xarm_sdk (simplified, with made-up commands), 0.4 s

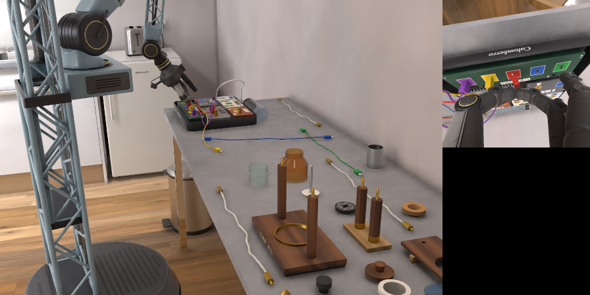R 524 276 89, 52 -7 -85, 36 92 14, 0, tips 0 -12 158, 30 94 176, 0 6 161, -30 95 176. Base. Camera -250 -1659 599, 41 85 -33, 90 -44 -3
arm.set_servo_cartesian([524.0, 276.4, 88.8, 170.7, 30.2, 153.9])
arm.set_gripper_position(0)
arm.move_thumb(0.0, -11.8, 158.4)
arm.move_index(30.3, 94.5, 176.1)
arm.move_middle(0.0, 6.2, 160.5)
arm.move_ring(-30.3, 94.6, 176.1)
base.move(0.0, 0.0, 0.0)

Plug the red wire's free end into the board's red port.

arm.set_servo_cartesian([523.6, 274.7, 85.8, 170.6, 30.1, 153.8])
arm.move_thumb(0.0, -6.3, 155.4)
arm.move_index(30.3, 94.1, 175.9)
arm.move_middle(0.0, -2.3, 156.0)
base.move(0.1, 0.0, 0.0)
